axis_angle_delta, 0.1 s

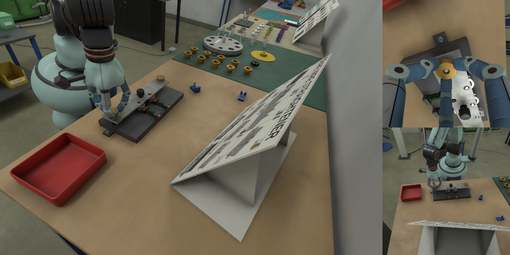R 303 -202 68, 0 0 -100, -64 77 0, 24, tips 0 -19 147, 16 10 146, -18 10 147. Base. Camera 650 -495 423, -26 68 -68, 88 45 12

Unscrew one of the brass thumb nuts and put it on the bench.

position: 0.0 0.0 0.0; rotation: -0.22 0.05 -0.98 0.3; gripper: 0.9; thumb: 0.0 0.7 -0.3; index: -0.8 -0.6 -0.4; middle: 0.9 -0.5 -0.4
base: 0.0 0.0 0.0
